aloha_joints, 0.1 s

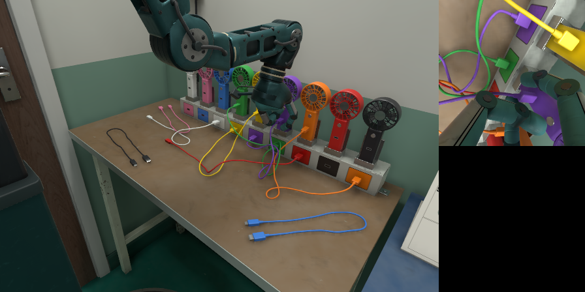R joints 11 18 77 0 -112 -8, 504 -68 101, 39 1 -92, 92 -7 39, 31, tips 0 29 107, 19 11 152, -18 10 151. Torso joints 831. Base. Camera -111 -419 439, 64 58 -50, 68 -73 1
[0.188, 0.321, 1.338, -0.003, -1.956, -0.140, 0.21, 0.000, 0.029, 0.107, 0.019, 0.011, 0.152, -0.018, 0.010, 0.151, 0.831, 0.000, 0.000, 0.000]

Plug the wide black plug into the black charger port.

[0.192, 0.295, 1.410, 0.001, -1.976, -0.144, 0.23, 0.000, -0.008, 0.134, 0.031, 0.018, 0.141, -0.031, 0.018, 0.141, 0.831, 0.000, 0.000, 0.000]
